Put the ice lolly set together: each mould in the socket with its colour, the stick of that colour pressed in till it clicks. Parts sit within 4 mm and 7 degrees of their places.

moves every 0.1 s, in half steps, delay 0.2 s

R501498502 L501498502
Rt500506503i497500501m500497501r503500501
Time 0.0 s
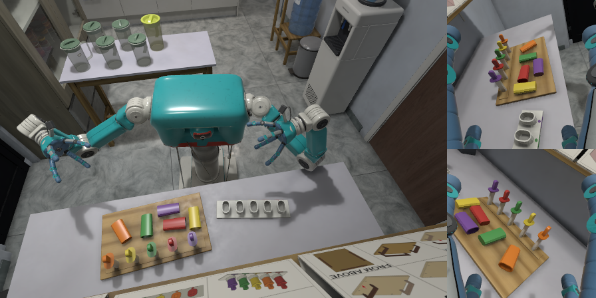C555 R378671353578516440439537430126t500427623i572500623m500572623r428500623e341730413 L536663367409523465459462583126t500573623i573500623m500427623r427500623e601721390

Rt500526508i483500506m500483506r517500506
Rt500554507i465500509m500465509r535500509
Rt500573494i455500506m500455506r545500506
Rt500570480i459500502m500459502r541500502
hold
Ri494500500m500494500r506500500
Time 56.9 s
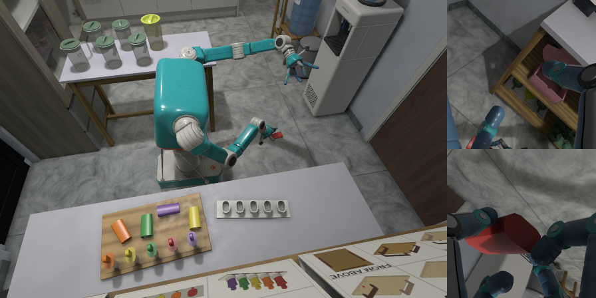C555 R584808490553581524462497593038t500463623i519500591m500515625r481500591e509768423 L608696500545543422500412452054t500534623i595500610m500467623r405500610e527706573

R499456498e498450501 L497456499e492452493
R497456499e498450501 L500456500e493452492
R498454501e498450501 L500456500e493452492
R500452500e500450500 L497452499e494450494
R498454501e500452500 L498454501e493452495
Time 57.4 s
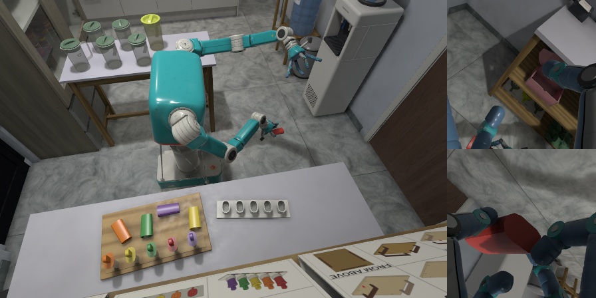C555 R584797490553581524462497593038t500463623i519500591m500515625r481500591e508755423 L608686500545543421500412452054t500534623i595500610m500467623r405500610e525693571

R497456499e500454500 L498456501e494454494
R497460499e498454501 L497460499e494456494
R499456498e498452501 L497456499e494454494
R498456501e498450501 L500456500e494454494
R498454501e501450502 L500456500e496452493
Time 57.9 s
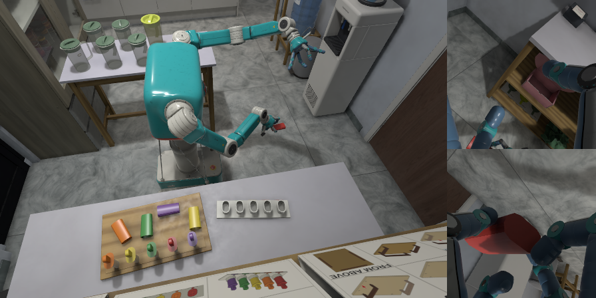C555 R584786490553581524462497593038t500463623i519500591m500515625r481500591e508742423 L608675500544543421500412452054t500534623i595500610m500467623r405500610e524680569

R498454501e501452502 L498456501e494452494
R499454498e500452500 L497454499e494452494
R497456499e498452501 L497454499e496452493
R497456499e499452503 L499456498e496454493
R498454501e501452502 L500456500e497454495
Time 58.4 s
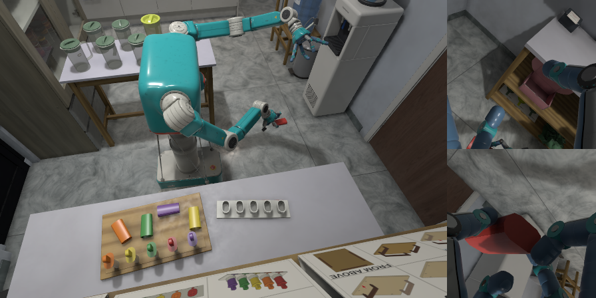C555 R584775490553581524462497593038t500463623i519500591m500515625r481500591e508729423 L608664501544543421500412452054t500534623i595500610m500467623r405500610e522667568

R500454500e501452502 L498454501e497452495
R499456498e501452502 L498454501e495452496
R497454499e500452500 L497454499501500502500e497452495
R497456499498500501500e501452502 L497456499e497454495
R497456499e501454502 L497456499e496456498
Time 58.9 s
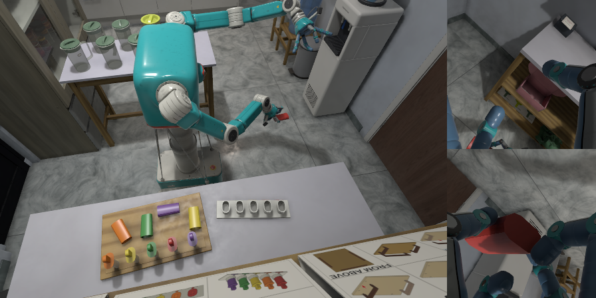C555 R584762490553581524462497593038t500463623i519500591m500515625r481500591e508716423 L608652501544543422501412452054t500534623i595500610m500467623r405500610e522654566

R498456501e500454500 L498458501e496456498
R498458501e500454500 L500458500e496456498
R499464498e500456500 L499464498e497460499
R499470498e498460501 L497470499e497468502
R498478501e500470500 L497478499e498476501
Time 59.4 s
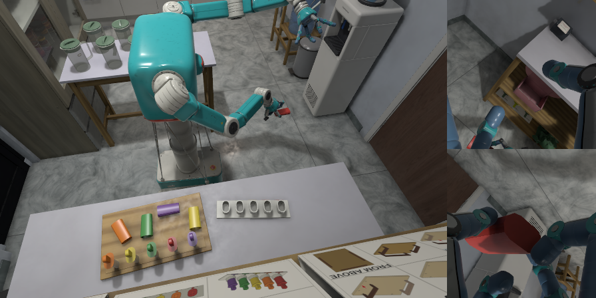C555 R584753490553582523462498593038t500463623i519500591m500515625r481500591e508704423 L608642501544544422501412452054t500534623i595500610m500467623r405500610e521642565

R497484502e500482500 L499484498e498484501
L500490500
hold
hold
hold
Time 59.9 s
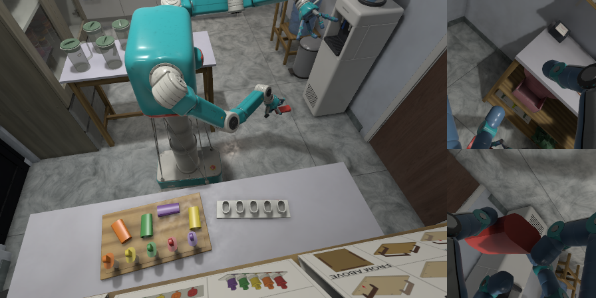C555 R584749490553582523462498593038t500463623i519500591m500515625r481500591e508699424 L609639501544544422501412452054t500534623i595500610m500467623r405500610e520638565

hold
Le500512493
Le501524486
L496496498e501530481
Le501528478
Le502524476
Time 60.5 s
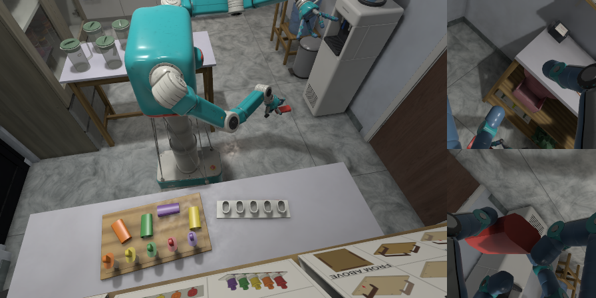C555 R584749490553582523462498593038t500463623i519500591m500515625r481500591e508699423 L608639501544544422501412452054t500534623i595500610m500467623r405500610e521642563

Le500522477
Le501520474
hold
hold
hold
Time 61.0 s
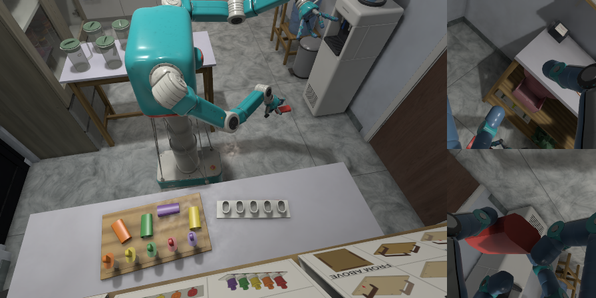C555 R584749490553582523462498593038t500463623i519500591m500515625r481500591e508699423 L608638501544544422501412452054t500534623i595500610m500467623r405500610e522647557

R488476503503490498500 L482510513500504500500
R474454506510480497500 L463526528500510500500
R461438509512472493500 L447538545500514500500
R456428512516468491500 L438544552500516500500
R452424509515466489500 L435548556500518500500
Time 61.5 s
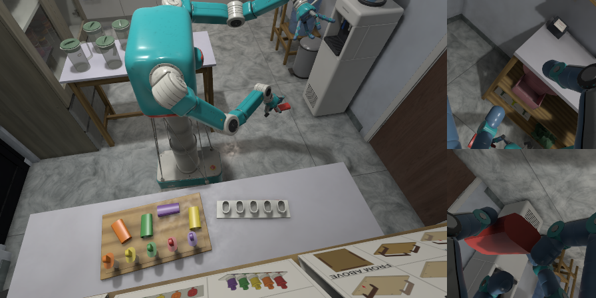C555 R579741492551579534451494587038t500463623i519500591m500515625r481500591e507702417 L602644506540544419498413451054t500534623i595500610m500467623r405500610e519655563

R452424509516464488500 L436548558500518500500e466558545
R453424511515466486500 L436548558500520500500e463554540
R455424510517468485500 L435548556500520500500e461550541
R453424511517468485500 L434548557500518500500e460546542
R456422512519468484500 L434550554500518500500e457544537
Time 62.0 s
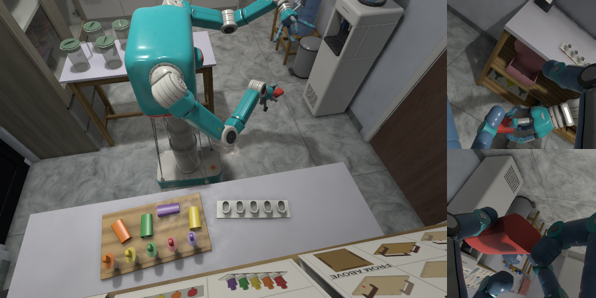C555 R568723495546568558428490569038t500463623i519500591m500515625r481500591e506703404 L586656519527544414490413452054t500534623i595500610m500467623r405500610e509670576

R458422515518468483500 L435552552500518500500
R459424517518470483500 L437556546498520501500
R465424523519472482500 L439558531498518501500
R475428528519474482500e516488495 L447556512500516500500
R490444531513480486500 L465542492500512500500
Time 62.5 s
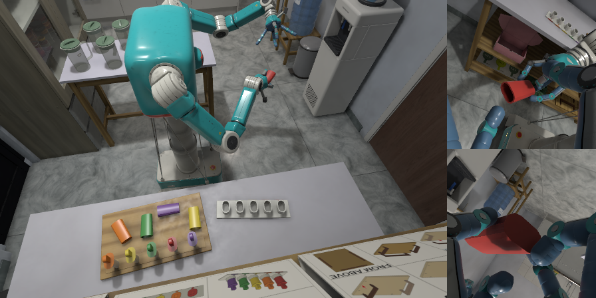C555 R556701500534548581409494542038t500463623i519500591m500515625r481500591e508700396 L567673533512543411482412455054t500534623i595500610m500467623r405500610e497682585

R501464530507488492500 L485528479500508500500
R504482519 L496512481
R500492504502500499500
hold
R497498499
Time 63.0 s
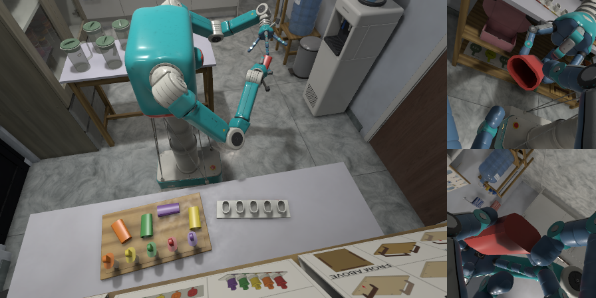C555 R555693506529541587405499532038t500463623i519500591m500515625r481500591e512698399 L563680531506544410479413456054t500534623i595500610m500467623r405500610e494686584

hold
R498498501 B501500497
B502500491
B503500482
B505499473
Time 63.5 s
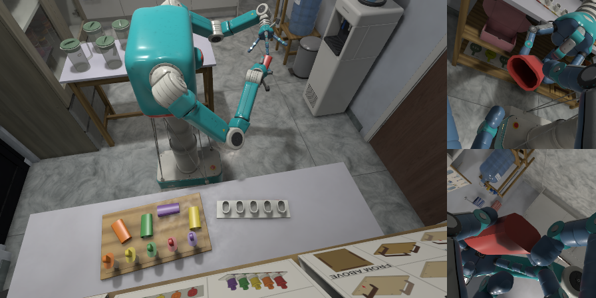C555 R555693506529540587405499533038t500463623i519500591m500515625r481500591e512698399 L563680531506544410479413456054t500534623i595500610m500467623r405500610e495686584

L498496497 B507499466
R501498497 B508497460
B510496454
B511495449
B512493447
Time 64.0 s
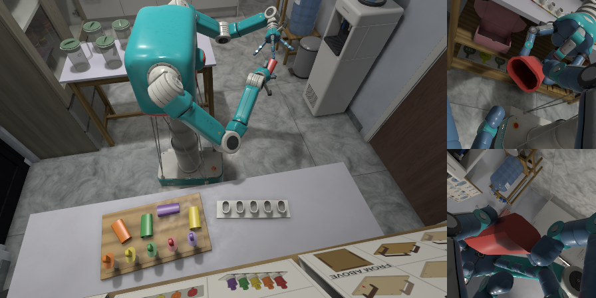C555 R562693492541540582411499545038t500463623i519500591m500515625r481500591e505698391 L573680515494544410473413459054t500534623i595500610m500467623r405500610e513686577

B514491444
R499498498 L499498498 B515489444
B516487446
B517485444
B518482445
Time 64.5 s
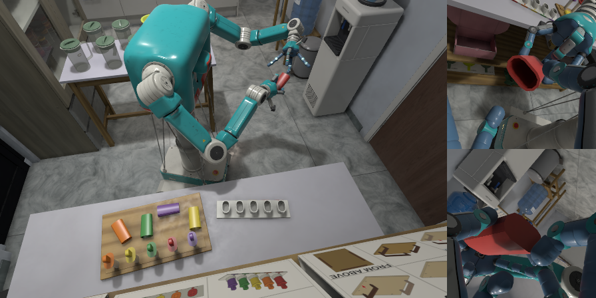C555 R570693466558540570423499564038t500463623i519500591m500515625r481500591e489698381 L586680486473544414465413467054t500534623i595500610m500467623r405500610e544686558

B519480441
B521478439
L499498498 B522475438
B522473436
B521471436
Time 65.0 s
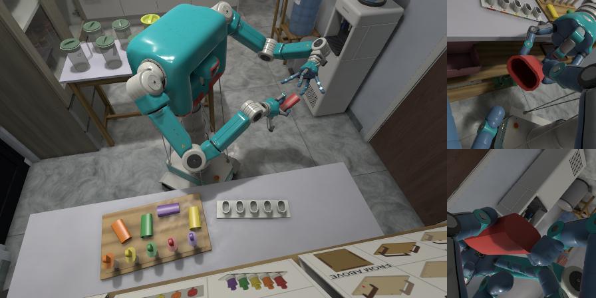C555 R572693432576540551445499584038t500463623i519500591m500515625r481500591e470698373 L593680447450544425457413478054t500534623i595500610m500467623r405500610e575686527

B521468438
B521466440
R499498498 B520463441
B518461442
B518459446
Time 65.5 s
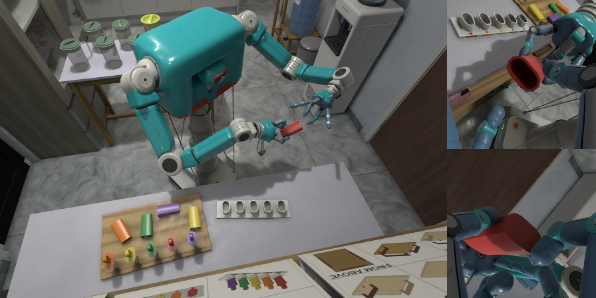C555 R564693392589540522476499597038t500463623i519500591m500515625r481500591e450698371 L589680399428544447452413494054t500534623i595500610m500467623r405500610e596686486

B517456450
B516454453
B514452457
R499496503 B513449463
B511447469
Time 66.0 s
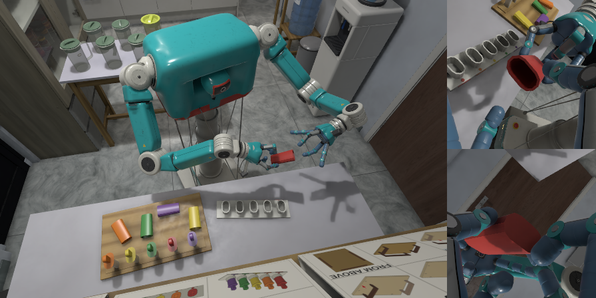C555 R550693366591540500500499600038t500463623i519500591m500515625r481500591e434698373 L576680367417544465452413506054t500534623i595500610m500467623r405500610e605686446

B509445474
B508444481
B506442487
B503441493
L500496504 B501439500
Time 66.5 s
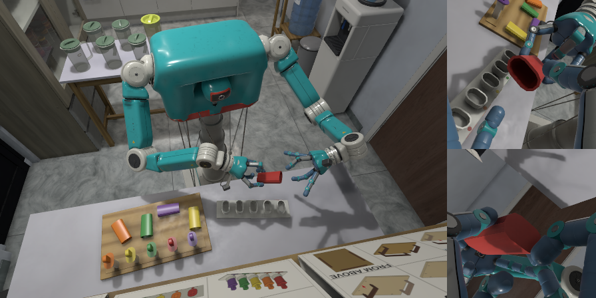C555 R536693348590540483519499598038t500463623i519500591m500515625r481500591e424698376 L562680343412544482454413515054t500534623i595500610m500467623r405500610e605686419

B500438508
R500496504 B498437515
hold
hold
hold
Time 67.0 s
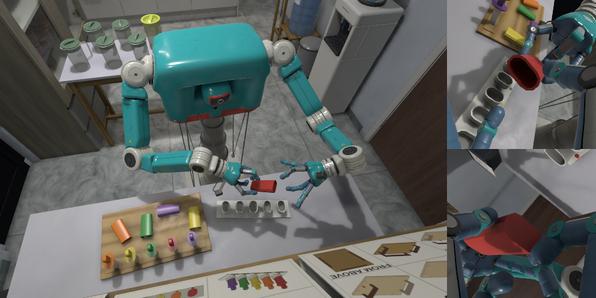C555 R540692347590540486516499599038t500463623i519500591m500515625r481500591e427698372 L565680344413544479453413513054t500534623i595500610m500467623r405500610e606686421

R495500496
hold
hold
hold
hold
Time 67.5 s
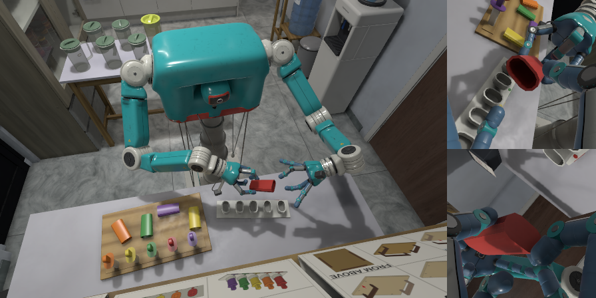C555 R533693344589540480522498597038t500463623i519500591m500515625r481500591e423698375 L558680339411544485454413516054t500534623i595500610m500467623r405500610e605686415

hold
R499498498 L488500495t500498500m500502500 B500500500
R500498500 L480504493501500497500t500495500m500505500
R509498504500498500500 L483510498501496497500t500495500
R499496505500500500500 L466508497499498498500t500495500m500505500
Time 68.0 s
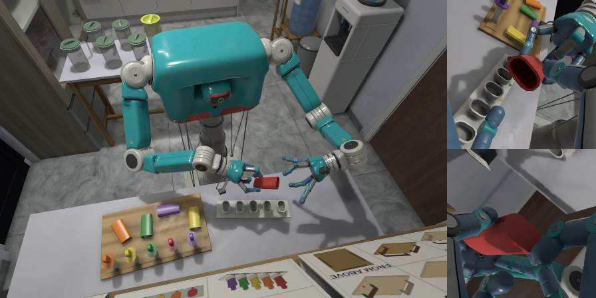C555 R540692347591540486515499599038t500463623i519500591m500515625r481500591e427698371 L564680343413544478453413513052t500533623i595500610m500467623r405500610e606686420

L462508502t500495500m500505500
L472508500t500495500m500505500
L484508500t500495500m500505500
L487504501t500495500m500505500
L490500503t500495500m500505500
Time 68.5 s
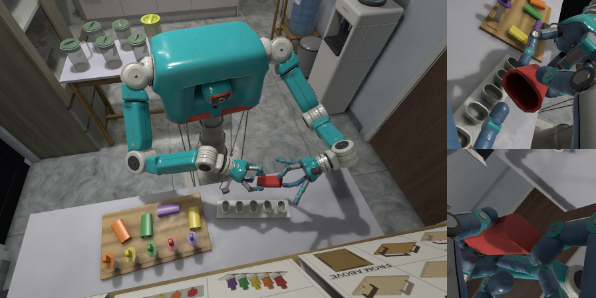C555 R539693347590541485517499599038t500463623i519500591m500515625r481500591e426698372 L556684342413545479452413513037t500525623i595500610m500475623r405500610e602689420

Lt500495500m500505500
Lt500495500m500505500
Lt500495500m500505500
Lt500498499m500503499
Lt500494497i499500500m500511495r501500500
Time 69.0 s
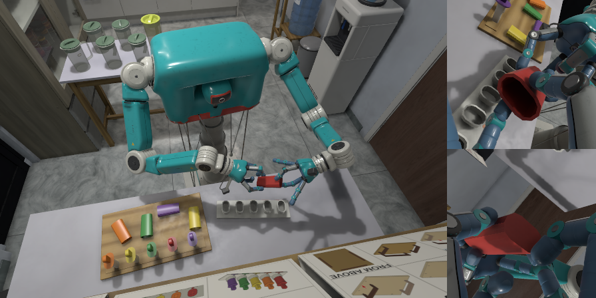C555 R539693347590541485517499599038t500463623i519500591m500515625r481500591e426698373 L554684342413545479452413513024t500518624i595500610m500480624r405500610e602689420

Lt500489494i497500502m500517491r503500502
Lt500487493i495500504m500518490r505500504
Rt500489500m500502500 Li495500504m500518490r505500504
Rt500487501m500504500 Li497500502m500518491r503500502
R498498501t500487500 Li498500502r502500502
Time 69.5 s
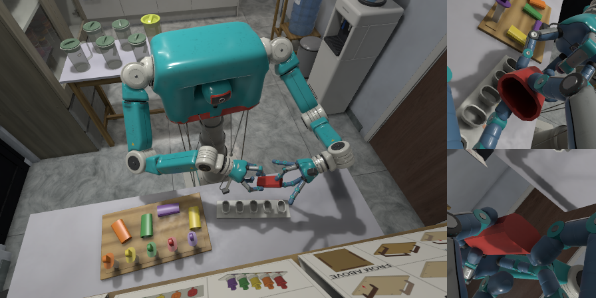C555 R539692347590540485517499599040t500461623i519500591m500515625r481500591e426698373 L554684342413545479452413513021t500517623i588500616m500482623r412500616e602689420

Rt500492500
Rt500498500m500502499 Li498500501r502500501
Rt500501500m500503500
Rm500503499
Rm500501499
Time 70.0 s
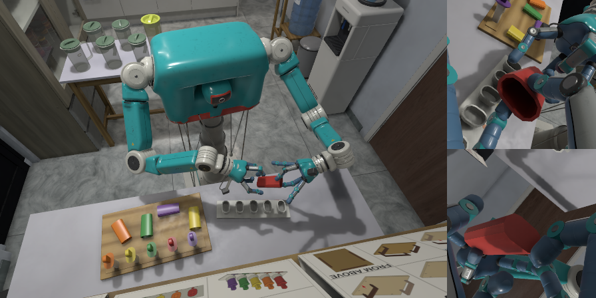C555 R539693347590540485517499599057t500449623i519500591m500519625r481500591e426698373 L554684342413545479452413513021t500517623i582500619m500482623r418500619e602689420

hold
Rm500499499
hold
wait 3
R499496503
hold
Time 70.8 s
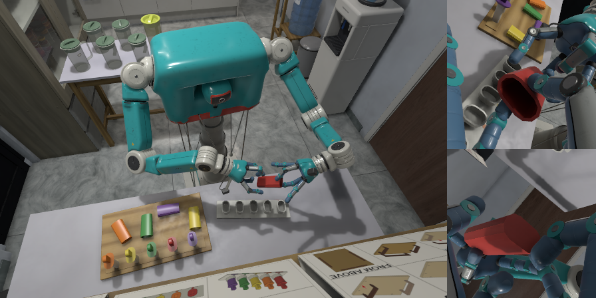C555 R539693347590541485517499599056t500450623i519500591m500519623r481500591e426698373 L554684342413545479452413513021t500517623i580500620m500482623r420500620e602689420

hold
R499498503
hold
R498496504 L501496502
R484490505 L511492498501500497500
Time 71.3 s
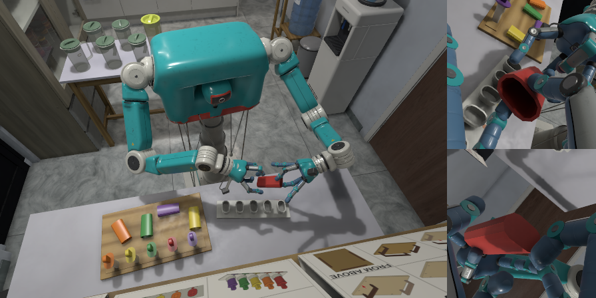C555 R539693348590541485517499599056t500450623i519500591m500519623r481500591e426698373 L554684342413545479452413513021t500517623i580500620m500482623r420500620e602689420

R466484506499500503500 L520486495498498492500
R447484505498498513500 L522486494496494481500
R437488502495498524500 L520492495495490471500
R432494498495498531500 L516502495492490466500
R428498496495498535500e464460470 L514508496492490466500
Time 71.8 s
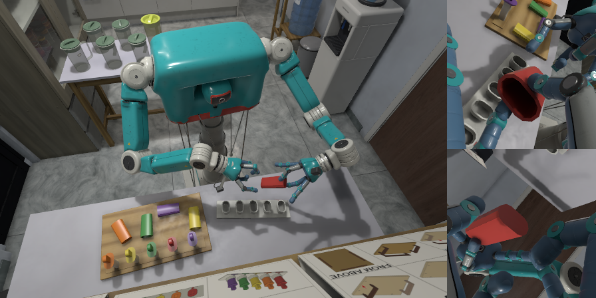C555 R528690348586548485516502599056t500450623i519500591m500519623r481500591e418694370 L559683341421555474441420513021t500517623i580500620m500482623r420500620e606685419

R427502494494496538500e465458472 L511514496493490465500
R429504493494496538500 L508516498495490464500
R430506492496496537500 L505516497494490462500e505490497
R430506492498496536500 L502518499495490464500
R430506492498494536500 L502518499495492464500
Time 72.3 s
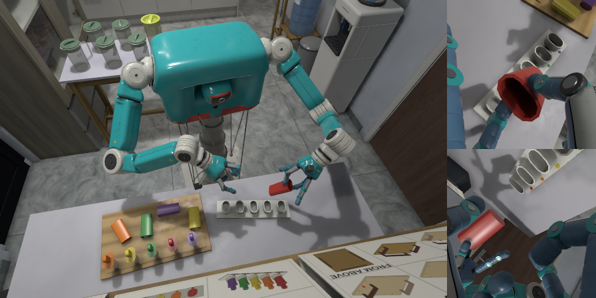C555 R511692346569571484512510599056t500450623i519500591m500519623r481500591e408683362 L562687339443574465419442510021t500517623i580500620m500482623r420500620e609681419

R430508492499494538500 L502520499495492464500
R430510492499494538500 L500520500495492464500
R430510492499494538500 L500520500497492463500
R430512492499494538500 L498520501497492463500
R432512491501492537500e485474495 L498520501498492464500
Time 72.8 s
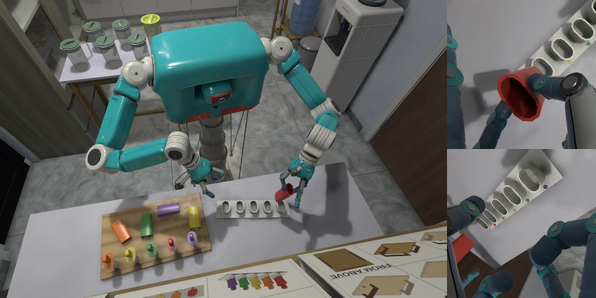C555 R492695344542590486503515599056t500450623i519500591m500519623r481500591e401671358 L564693338474587458404473505021t500517623i580500620m500482623r420500620e609678417

R432514491501492537500 L497518502500494472500
R432514491502494536500 L497514502501496481500
R432516491502494536500e482458492 L499508503499498491500
R434518490503492537500e481442488
R435522492503492537500e487446489 L501498502499500498500
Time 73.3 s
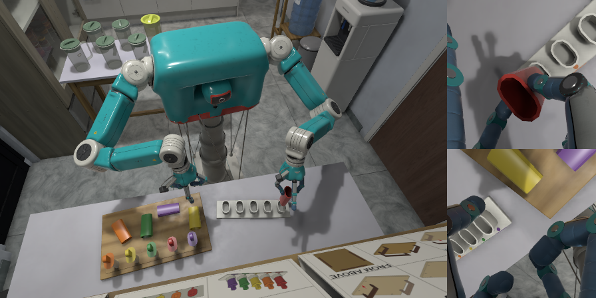C555 R472699341511599488492513599056t500450623i519500591m500519623r481500591e397663356 L564699338499590457400499500021t500517623i580500620m500482623r420500620e607676413

R435526492505492536500e489456493
R440532493507492535500e499462491 L498496501
R448538493506494534500e510468490
R467536496503496526500e516488491
R483530498503496517500e513504495
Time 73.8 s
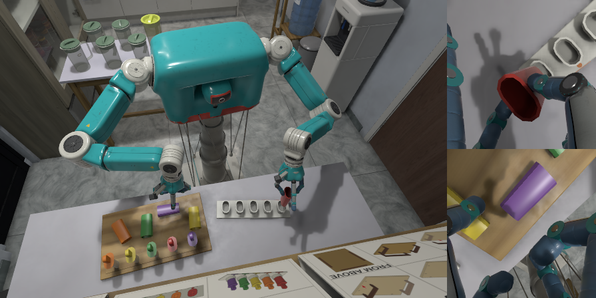C555 R453709338475597493481503598056t500450623i519500591m500519623r481500591e395651354 L564699338500590457400500499021t500517623i580500620m500482623r420500620e607676413

R494516501
hold
hold
R505512504 L501510502
R507530505500502500500 L500524500
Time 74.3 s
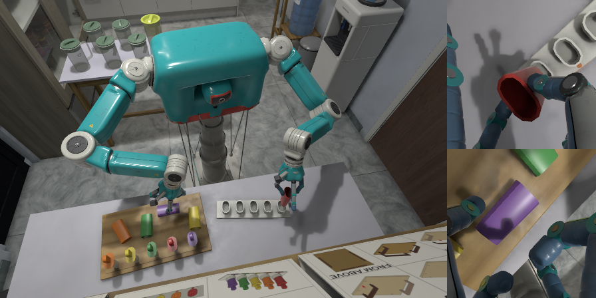C555 R451713338468595493479500598056t500450623i519500591m500519623r481500591e397652353 L564699338500590457400500499021t500517623i580500620m500482623r420500620e607676413

R511546507 L501538502e494524513
R509552508 L501546502501498502500
R507548508 L501542502
R500542504498502501500 L498534501500500500500
R497534502 L498528501
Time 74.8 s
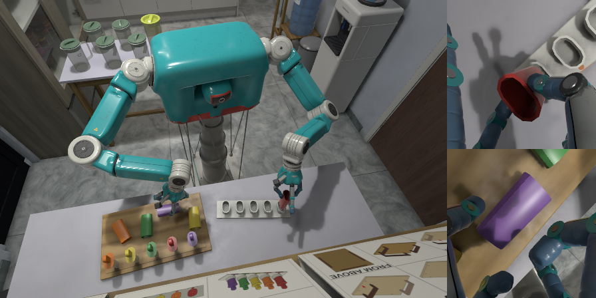C555 R453725339468595494480500598056t500450623i519500591m500519623r481500591e400659353 L564709338499590457400499499021t500517623i580500620m500482623r419500620e606681416

R496528500 L499526503
R496520500 L499518503
R497514502 L499510503
R499508503
L501500502
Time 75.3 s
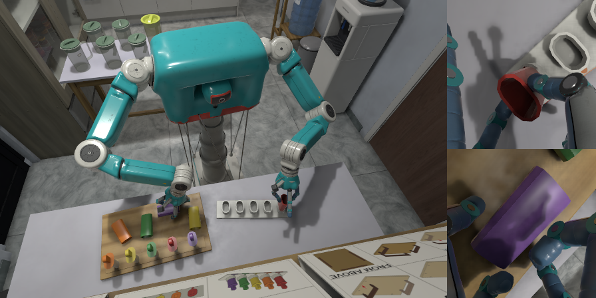C555 R452732339467594494481500598056t500450623i519500591m500519623r481500591e401662354 L564716338500590457400499499021t500517623i581500620m500482623r419500620e606684418

hold
hold
Rt500511500m500497500
hold
Rt500510500m500497500
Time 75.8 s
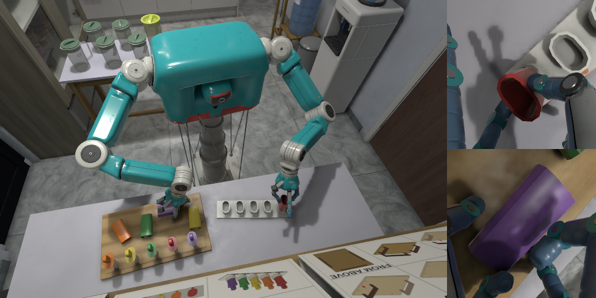C555 R452733339467594493481500598056t500450623i519500591m500519623r481500591e401663355 L564716338500590457400499499021t500517623i581500620m500482623r419500620e606684418

Rm500497500
Rm500497500
Rm500497500
Rm500497500
Rm500497500
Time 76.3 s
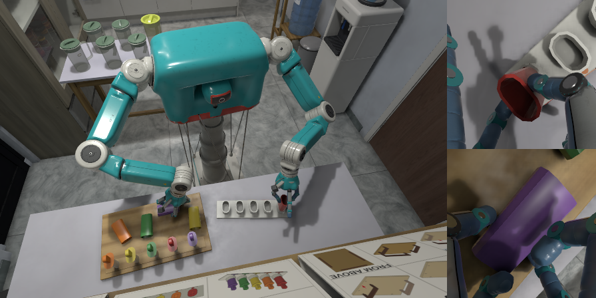C555 R452733339467594493481500598041t500461623i519500591m500516624r481500591e401663355 L564716338500590457400499499021t500517623i581500620m500482623r419500620e606684418

Rt500502500m500497500
Rt500503500m500496500
Rm500496499
Rt500504500
R498496501 Lt500491496i503500498m500514494r497500498
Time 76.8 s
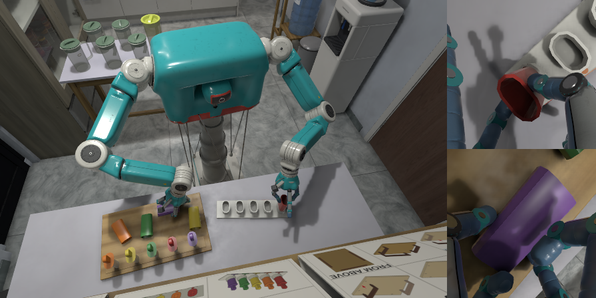C555 R453733339467594493481500598039t500462623i519500591m500515625r481500591e401663354 L564716338500590457400499499021t500517623i581500620m500482623r419500620e606684418

R498486501 L498496501t500497499i501500499m500505498r499500499
R498474501 L498494501t500501500i501500500m500499500r499500500
R500460500499502498500 Lt500502500m500498500
R500450500500506496500 Lt500503500m500497500
R504450500498516492500 L500494500t500504500m500496500
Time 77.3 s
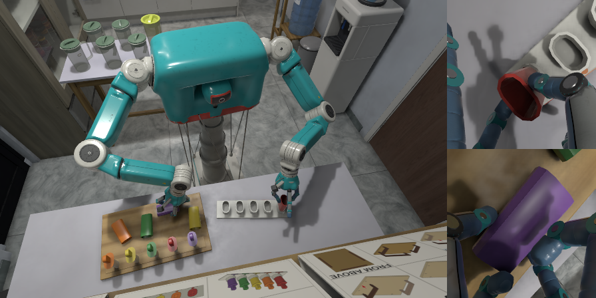C555 R452729339468594494481500598039t500462624i519500591m500515625r481500591e400660354 L564716338500590457400499499024t500518623i580500621m500481623r420500621e606684418

R512456500498526489500 L501492502t500512500i508500495m500489500r492500495
R521462500497532488500 L501484502t500513500i508500494m500488500r492500494
R529466497496534486500 L499478503i507500495m500490500r493500495
R533472497499536487500 L498474501i507500495r493500495
R534476499499536487500 L500472500498500501500i508500494r492500494
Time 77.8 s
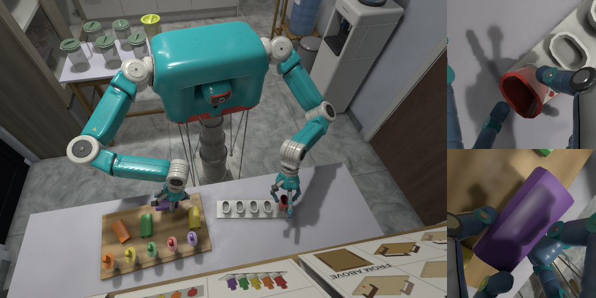C555 R457717339477597498505503600039t500462624i519500591m500515625r481500591e399657354 L564713338500590457400499499050t500532623i588500615m500469623r412500615e606682417

R536478498499536487500 L501472502498498504500
R536480498499534487500 L500474504497494506500i504500496r496500496
R538480498502534487500 L499474505494492510500
R537482497503536489500 L500476507491492512500e504514514
R537484497505536488500 L501476509492492514500i503500497r497500497
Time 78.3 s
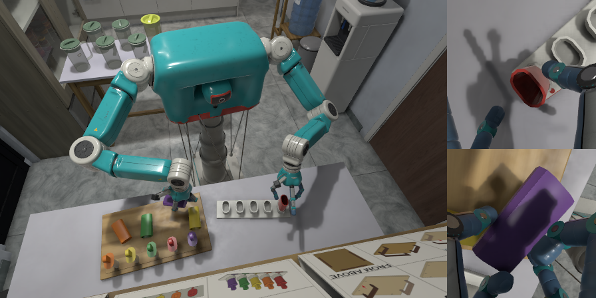C555 R466713338488599503534501594039t500462624i519500591m500515625r481500591e402658353 L564707338498589455400496496054t500534623i595500610m500466623r405500610e607681417

R538484498505536488500 L500476512492490514500i503500497r497500497
R538484498505536488500 L500476512492490514500
R540486497506536490500 L500478512492492514500
R539486496506536490500 L501480513493492516500
R540486497507536492500 L499480514493492516500
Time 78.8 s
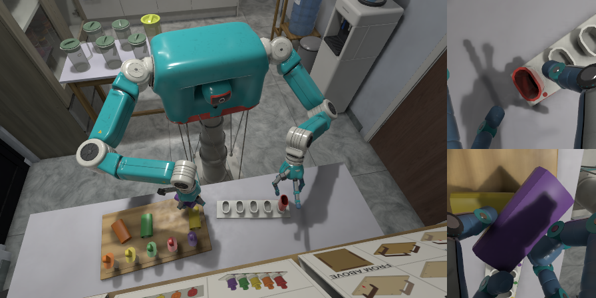C555 R477709337501600510563492577039t500462624i519500591m500515625r481500591e407660352 L564701340491585448402482489054t500534623i593500612m500466623r407500612e609684422

R538486498508536491500 L499480514495492515500
R538488498508534491500 L499478514495492515500
R538488498511534491500 L500480516493492516500
R540488497511534491500 L500480516493492516500
R540488497512536493500 L500480516493492516500
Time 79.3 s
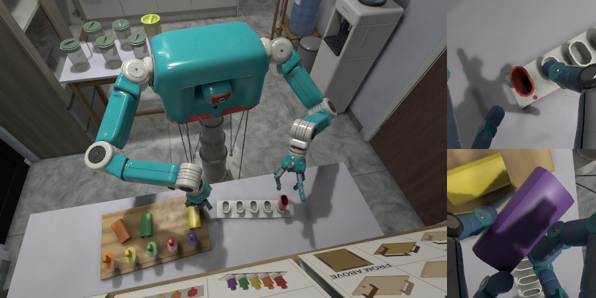C555 R488706336513598515584481551039t500462624i519500591m500515625r481500591e413662351 L564696344483580442407468483054t500534623i593500612m500466623r407500612e611687427

R540488497512536493500 L500480516495492515500
R538488498512534493500 L500482516495492515500
R538488498514534492500 L498482517495494515500
R540488497517534493500 L498482517496494516500
R538490498518534494500 L500480516494494517500
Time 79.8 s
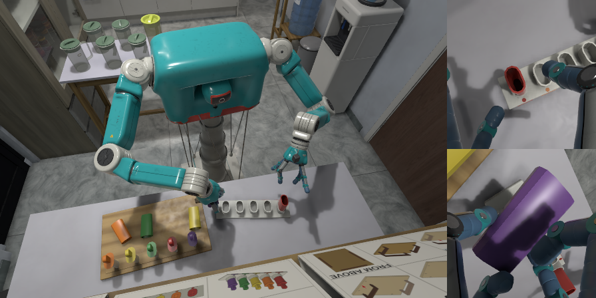C555 R500703335527594521594469516039t500462624i519500591m500515625r481500591e419664351 L564691348476572435414453479054t500534623i593500612m500466623r407500612e611691433

R539490500516532495500 L499482519494494517500e493520525
R539488500518532494500 L499480519496494516500e491520521
R541488499518532494500 L498482517496494516500e493516520
R540490497519532496500 L498482517496494516500
R539490500520532495500 L497482518496494516500
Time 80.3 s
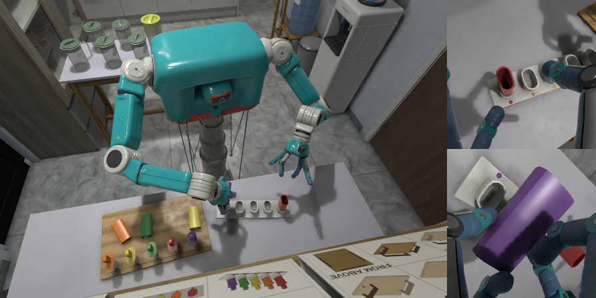C555 R510701335538589526593465484039t500462624i519500591m500515625r481500591e426666351 L564687352470566431423440477054t500534623i593500612m500466623r407500612e610695439

R539488500520532495500 L497482518496494516500
R539488500521530497500 L496482516497494518500
R539488500523528496500 L498482517497496518500
R539488500523530496500 L498482517497496518500
R539488500524530498500 L496482516496496516500
